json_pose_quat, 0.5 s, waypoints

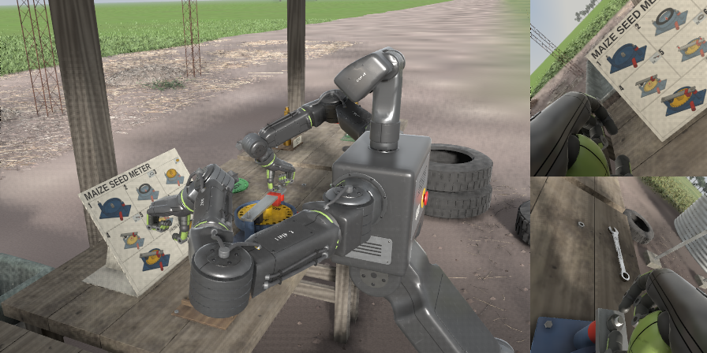R 425 -348 100, -3 -8 -100, -41 -91 9, 13, tips 17 27 107, 18 66 108, 7 44 66, -10 41 57, -22 40 52. L 453 250 202, 26 2 -96, -96 9 -26, 15, tips 17 -26 106, 17 -69 108, 6 -43 74, -10 -40 66, -22 -39 60. Base. Camera -180 1049 714, 40 -85 -35, -91 -42 -2
{"right": {"position": [0.425, -0.348, 0.100], "rotation": [0.044, 0.977, -0.210, -0.007], "gripper": 0.013, "thumb": [0.017, 0.027, 0.107], "index": [0.018, 0.066, 0.108], "middle": [0.007, 0.044, 0.066], "ring": [-0.010, 0.041, 0.057], "little": [-0.022, 0.040, 0.052]}, "left": {"position": [0.453, 0.250, 0.202], "rotation": [0.104, -0.668, 0.733, -0.084], "gripper": 0.015, "thumb": [0.017, -0.026, 0.106], "index": [0.017, -0.069, 0.108], "middle": [0.006, -0.043, 0.074], "ring": [-0.010, -0.040, 0.066], "little": [-0.022, -0.039, 0.060]}, "base": [0.000, 0.000, 0.000]}

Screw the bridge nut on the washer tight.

{"right": {"position": [0.426, -0.350, 0.100], "rotation": [0.044, 0.998, 0.054, 0.004], "thumb": [0.017, 0.028, 0.107], "index": [0.017, 0.066, 0.108], "middle": [0.007, 0.044, 0.073], "ring": [-0.010, 0.040, 0.063], "little": [-0.022, 0.040, 0.058]}, "left": {"position": [0.454, 0.250, 0.202], "ring": [-0.010, -0.041, 0.065], "little": [-0.021, -0.039, 0.059]}, "base": [0.001, 0.000, 0.000]}
